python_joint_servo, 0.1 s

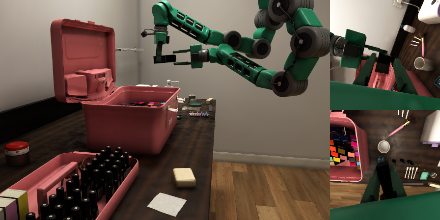R joints -23 21 69 26 121 147 -53, 543 -2 1021, 7 2 -100, 30 -96 0, 24. L joints -48 -37 50 98 99 60 -46, 468 -26 1041, 99 -5 -9, -9 -4 -99, 45. Torso joints 341. Base. Camera 248 1418 1086, 17 -96 -21, -98 -18 1
right.servo_j([-0.410, 0.361, 1.207, 0.462, 2.103, 2.559, -0.925])
right.gripper.move(0.024)
left.servo_j([-0.834, -0.651, 0.871, 1.714, 1.732, 1.050, -0.801])
left.gripper.move(0.045)
torso.move(0.341)
base.move(0.000, 0.000, 0.000)

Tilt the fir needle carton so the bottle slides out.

right.gripper.move(0.022)
left.servo_j([-0.833, -0.637, 0.864, 1.699, 1.732, 1.044, -0.788])
left.gripper.move(0.021)
